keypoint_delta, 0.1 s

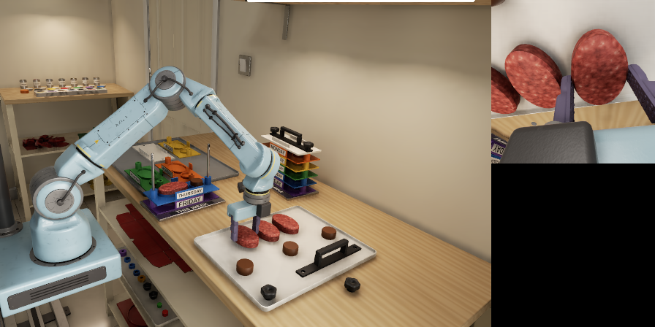R 52 515 855, -1 100 0, -81 -1 -59, 57. Base. Camera 546, 2 36 93, 100 -6 0

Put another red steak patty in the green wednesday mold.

R500476500492500494508500506
